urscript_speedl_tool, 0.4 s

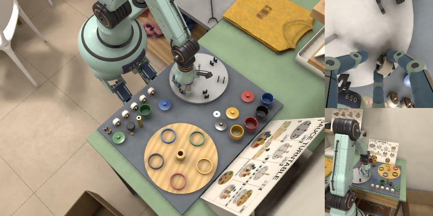R 20 1114 653, 0 100 1, -70 0 -71, 34, tips 0 -28 147, 20 12 152, -21 11 152. Base. Camera 1171, -6 89 45, 100 7 0

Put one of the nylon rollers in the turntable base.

speedl(in_tool([0.000, 0.000, -0.032, 0.00, 0.00, 0.00]), a=5)
rq_move(160)
set_thumb([0.000, -0.016, 0.000])
set_index([0.023, 0.013, -0.010])
set_middle([-0.021, 0.013, -0.009])
set_base([0.000, 0.000, 0.000])
